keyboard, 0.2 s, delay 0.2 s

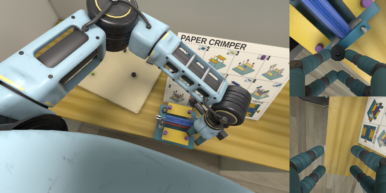R 410 296 80, 0 100 0, 9 0 100, 40, tips 19 -28 131, 19 28 131, -19 28 131, -19 -28 132. L 194 504 106, 4 100 -7, 86 0 51, 17, tips 18 17 131, 19 -17 131, -19 -6 127, -19 6 127. Base. Head 19 63. Camera 602, 0 89 45, 100 0 0

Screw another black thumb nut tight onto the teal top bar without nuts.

R> x1 L> a6 r1 w3 e25 x15
